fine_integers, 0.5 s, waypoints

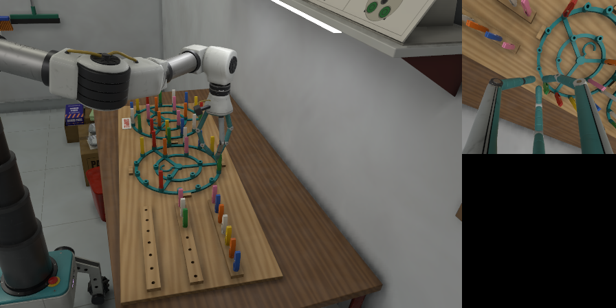R 671 -139 123, -1 -3 -100, -4 100 -3, 17, tips 0 -15 199, 14 7 198, -12 6 198. Base. Camera 436 -1111 769, 24 81 -54, 97 -24 7
67069,-13890,12286,577,-31264,519,1651,0,-1549,19885,1354,664,19758,-1184,624,19757,0,0,0

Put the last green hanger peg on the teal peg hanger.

55983,-32711,11952,173,-31398,151,2762,0,-2049,19985,1705,982,19882,-1695,997,19880,-15,2,0
